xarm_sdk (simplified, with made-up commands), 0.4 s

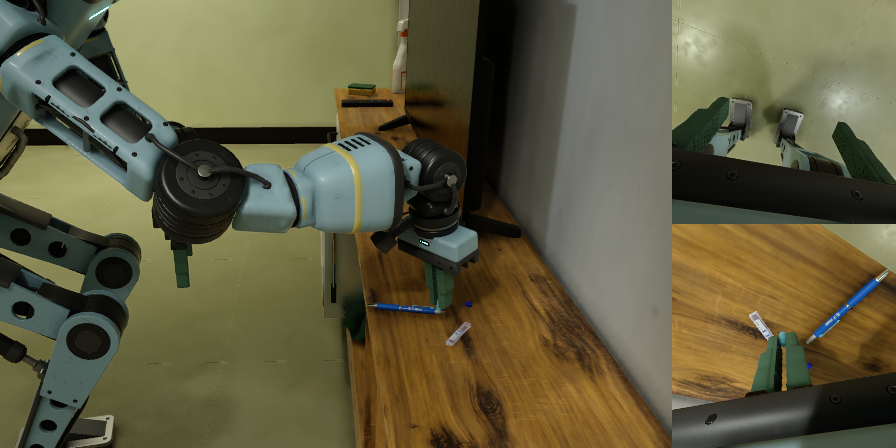R 681 -279 60, 15 9 -98, -53 85 0, 6. L 297 -27 19, 0 1 -100, 0 -100 -1, 110. Camera 395 -1112 546, 14 91 -39, 99 -15 0
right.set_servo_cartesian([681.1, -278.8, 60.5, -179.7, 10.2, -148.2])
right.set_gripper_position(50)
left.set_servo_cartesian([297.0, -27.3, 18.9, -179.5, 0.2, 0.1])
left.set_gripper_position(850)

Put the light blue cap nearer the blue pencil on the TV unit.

right.set_servo_cartesian([681.8, -174.5, 60.3, -179.8, 10.2, -148.2])
right.set_gripper_position(3)
